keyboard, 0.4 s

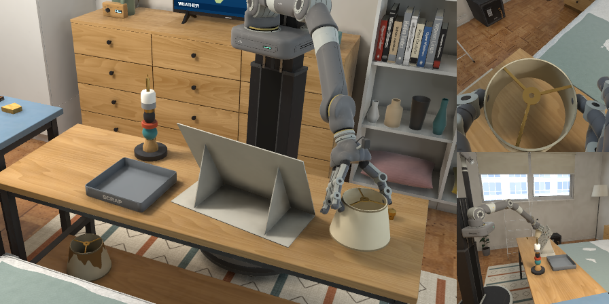R 393 790 1213, 20 68 -70, -96 -1 -29, 120, tips 0 -76 176, 30 98 175, 0 68 178, -30 102 174. Base. Camera 940, 1 47 88, 100 -3 0

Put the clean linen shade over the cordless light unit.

> a1 r94 w1 x15 index 0 -3 1
